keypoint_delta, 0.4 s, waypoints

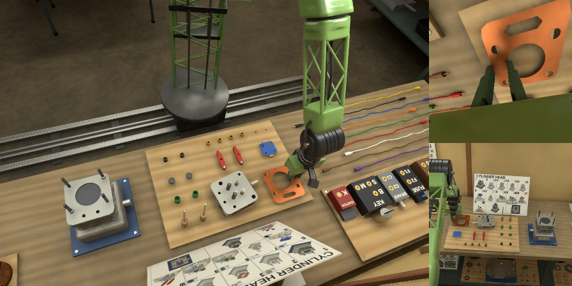R 351 846 403, 0 100 0, -94 0 -34, 25. Base. Camera 864, 8 85 53, 100 -9 0

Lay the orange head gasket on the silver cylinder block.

R500492500476500491523500508 B500500500
